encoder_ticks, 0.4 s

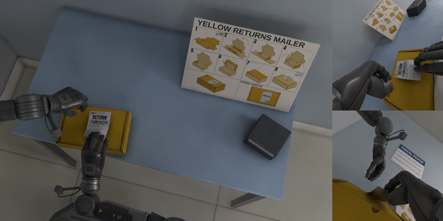R joints 35 29 -88 114 -73 -80 96, 433 -25 892, 92 11 -38, 38 4 93, 0, tips 15 43 123, 22 53 126, 4 54 125, -12 48 121, -27 50 109. L joints 80 35 -80 105 59 -63 33, 502 51 915, 2 1 -100, -78 63 0, 13, tips 15 -33 124, 21 -60 125, 4 -61 125, -12 -61 122, -28 -63 110. Torso joints 275. Base. Camera 189 -330 2082, 31 7 -95, 24 -97 1
2448,2382,1047,3349,1223,1136,3144,0,15,43,123,22,53,126,4,54,125,-12,48,121,-27,50,109,2953,2452,1133,3245,2720,1332,2427,13,15,-33,124,21,-60,125,4,-61,125,-12,-61,122,-28,-63,110,275,0,0,2048

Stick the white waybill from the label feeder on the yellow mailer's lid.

2439,2380,1042,3331,1209,1134,3161,0,18,60,116,20,38,119,4,47,122,-12,47,120,-27,50,109,2924,2323,1094,3148,2643,1352,2481,13,15,-33,124,21,-60,125,4,-61,125,-12,-61,122,-28,-63,110,275,0,0,2048
